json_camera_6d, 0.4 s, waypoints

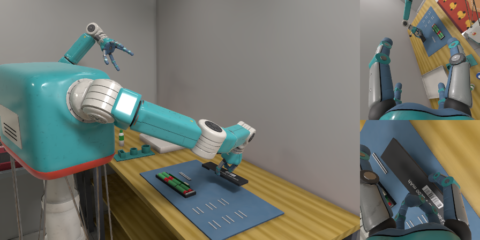R 185 214 1258, -26 78 57, 54 61 -58, 67, tips 0 -98 106, 31 0 125, 0 -17 79, -30 0 124. L -293 -301 1463, 65 69 -31, -71 41 -58, 126, tips 0 73 123, 73 0 123, 0 -73 123, -73 0 123. Camera 619, 1 -96 -27
{"right": {"position": [0.185, 0.214, 1.258], "rotation": [0.802, -0.159, 0.576, 0.539, 0.608, -0.583], "gripper": 0.067, "thumb": [0.000, -0.098, 0.106], "index": [0.031, 0.000, 0.125], "middle": [0.000, -0.017, 0.079], "ring": [-0.030, 0.000, 0.124]}, "left": {"position": [-0.293, -0.301, 1.463], "rotation": [0.276, -0.594, -0.756, -0.705, 0.410, -0.579], "gripper": 0.126, "thumb": [0.000, 0.073, 0.123], "index": [0.073, 0.000, 0.123], "middle": [0.000, -0.073, 0.123], "ring": [-0.073, 0.000, 0.123]}}

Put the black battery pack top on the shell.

{"right": {"position": [0.137, 0.207, 1.259], "rotation": [0.372, -0.255, 0.892, 0.838, 0.505, -0.205], "gripper": 0.066, "thumb": [0.000, -0.098, 0.105], "index": [0.018, 0.000, 0.121], "middle": [0.000, -0.017, 0.079], "ring": [-0.017, 0.000, 0.120]}, "left": {"position": [-0.292, -0.300, 1.463], "rotation": [0.279, -0.595, -0.754, -0.702, 0.409, -0.583], "gripper": 0.126, "thumb": [0.000, 0.073, 0.123], "index": [0.073, 0.000, 0.123], "middle": [0.000, -0.073, 0.123], "ring": [-0.073, 0.000, 0.123]}}
